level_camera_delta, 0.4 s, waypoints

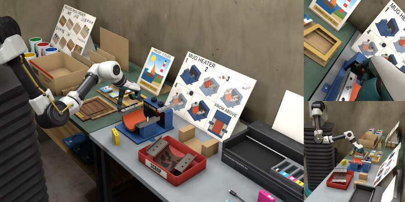R -100 837 1519, 0 100 0, 78 0 62, 71, tips 15 -12 123, 15 105 124, 6 43 74, -10 40 66, -21 39 60. Base. Camera 952, 0 48 88, 100 0 0

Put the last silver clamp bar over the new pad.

R568468486500499500501t500500500i500501500m500501499r500500500l500500500 B500500500
